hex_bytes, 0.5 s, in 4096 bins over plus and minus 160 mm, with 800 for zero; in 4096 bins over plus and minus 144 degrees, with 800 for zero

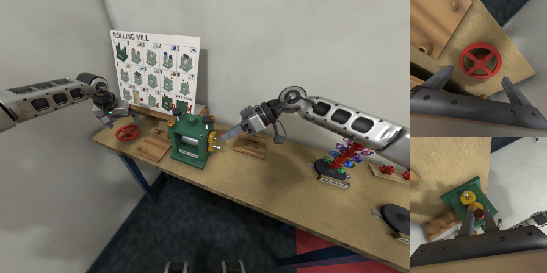R 69 315 329, -79 62 -2, -28 -39 -88, 21. L -354 381 470, -3 97 26, -99 0 -12, 110. Base. Camera 1290, 0 70 72, 100 0 0

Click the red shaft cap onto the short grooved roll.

8A17A18927EC806865E81800800800800800800000800800800
